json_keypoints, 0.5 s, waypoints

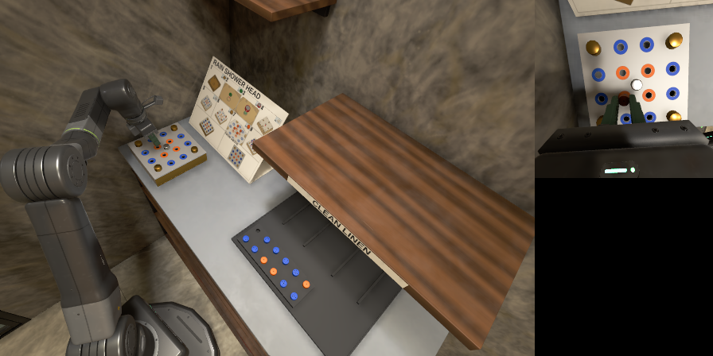R 535 425 84, 22 -4 -98, -15 -99 1, 19. Base. Camera 216 -278 803, 52 32 -79, 63 -77 10
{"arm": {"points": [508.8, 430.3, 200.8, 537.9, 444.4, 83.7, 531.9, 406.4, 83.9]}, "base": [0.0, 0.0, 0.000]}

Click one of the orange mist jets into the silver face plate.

{"arm": {"points": [507.8, 427.1, 196.7, 536.3, 432.6, 79.8, 532.9, 412.6, 79.8]}, "base": [0.1, 0.4, 0.000]}
